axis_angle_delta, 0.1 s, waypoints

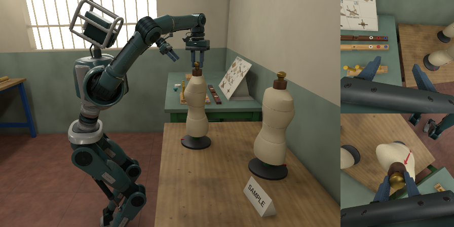R 509 -146 439, 1 0 -100, -69 73 -1, 33. L 516 288 409, 61 -36 -71, -50 -87 1, 76. Base. Camera 92 -1274 651, 22 90 -37, 97 -24 -2

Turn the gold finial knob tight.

right position: 0.0 0.0 0.0; rotation: -0.63 -0.69 0.35 0.7; gripper: 4.3
left position: 0.0 0.1 0.0; rotation: 0.46 0.40 -0.79 0.9
base: 0.0 0.0 0.0
